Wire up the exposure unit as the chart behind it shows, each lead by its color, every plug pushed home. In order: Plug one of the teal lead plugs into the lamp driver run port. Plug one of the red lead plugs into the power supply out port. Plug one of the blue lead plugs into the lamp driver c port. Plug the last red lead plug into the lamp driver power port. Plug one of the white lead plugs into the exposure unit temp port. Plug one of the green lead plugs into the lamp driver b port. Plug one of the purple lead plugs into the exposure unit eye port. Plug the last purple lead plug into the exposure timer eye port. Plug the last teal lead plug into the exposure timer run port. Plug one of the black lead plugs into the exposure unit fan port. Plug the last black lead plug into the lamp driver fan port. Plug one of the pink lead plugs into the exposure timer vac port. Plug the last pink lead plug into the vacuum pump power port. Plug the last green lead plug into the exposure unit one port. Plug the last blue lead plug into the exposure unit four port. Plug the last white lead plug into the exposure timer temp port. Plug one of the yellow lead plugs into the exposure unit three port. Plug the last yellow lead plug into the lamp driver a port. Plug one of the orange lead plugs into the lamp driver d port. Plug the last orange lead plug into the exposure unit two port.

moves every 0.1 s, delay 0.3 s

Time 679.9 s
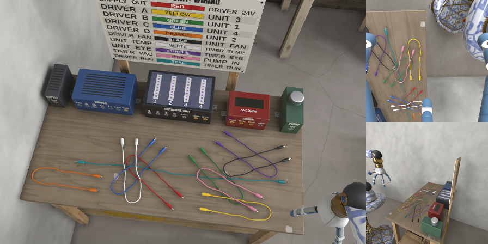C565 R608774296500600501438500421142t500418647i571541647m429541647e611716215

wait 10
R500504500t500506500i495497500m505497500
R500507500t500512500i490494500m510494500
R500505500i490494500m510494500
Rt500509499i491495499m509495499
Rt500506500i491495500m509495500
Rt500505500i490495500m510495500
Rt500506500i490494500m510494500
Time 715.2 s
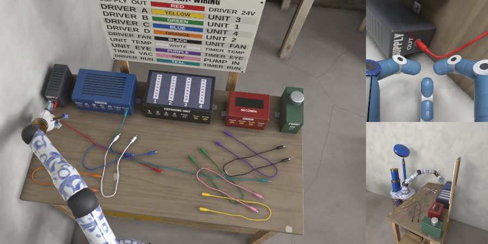C565 R370842415493572569472565429023t500480632i517510632m484510633e427788309

R557501481491510496500
R557501481493509496500
R558500481494509496500
R558500481495510496500
R558500481496510496500
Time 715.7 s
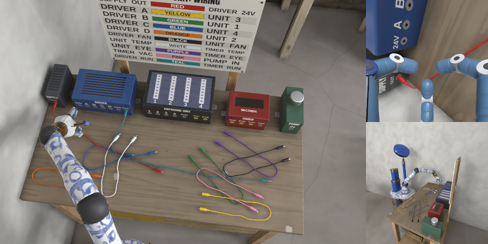C565 R402844404508581558464556426027t500478632i519511633m481511633e439777301

R557503481497510495500
R556508481497510495500
R552515482498509495500
R546520485499509494500
R531524490499507495500
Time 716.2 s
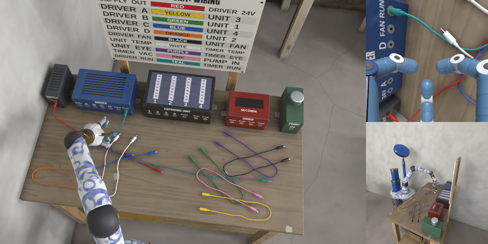C565 R433846393524583550455555430027t500478632i519511633m481511633e448770291

R515525494
R506516497
hold
hold
R500500500
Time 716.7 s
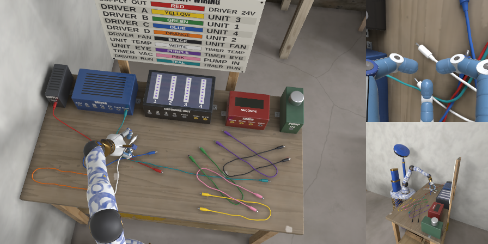C565 R448857388533582547452557434027t500478632i519511633m481511633e449769290

R501501501
R503503505
R506506509
R507508511
R507509510
R504510506
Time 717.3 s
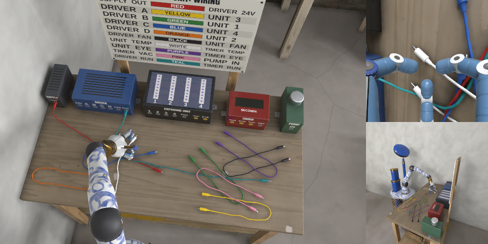C565 R449858390534582546452557434027t500478632i519511633m481511633e450770292

R502509502t500503500i498498500m503499500
R501506501t500505500i496497500m505497500
R500503500t500505500
Rt500504500i496498500m504497500
R500501500t500504500i495498500m505498500
